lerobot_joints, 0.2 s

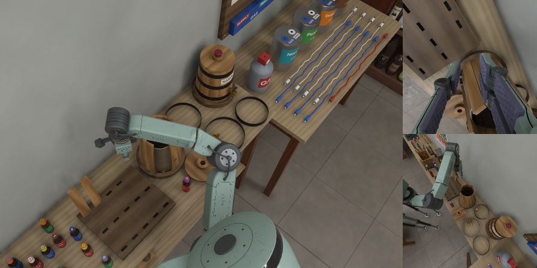R joints 33 121 -67 90 -62 108 -20, 662 167 223, 10 -1 -100, 99 -4 10, 27. Torso joints 612. Base. Camera -23 193 1496, 46 -21 -86, -33 -94 6
{"j1.pos": 32.6, "j2.pos": 121.4, "j3.pos": -66.8, "j4.pos": 90.0, "j5.pos": -62.0, "j6.pos": 107.9, "j7.pos": -19.7, "grip.pos": 22, "t1.pos": 611.6, "forward.pos": 0.0, "left.pos": 0.0, "turn_left.pos": 0.0}

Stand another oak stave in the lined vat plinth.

{"j1.pos": 28.3, "j2.pos": 122.6, "j3.pos": -69.3, "j4.pos": 88.1, "j5.pos": -61.9, "j6.pos": 109.7, "j7.pos": 11.8, "grip.pos": 22, "t1.pos": 612.3, "forward.pos": 0.0, "left.pos": -0.2, "turn_left.pos": 0.0}
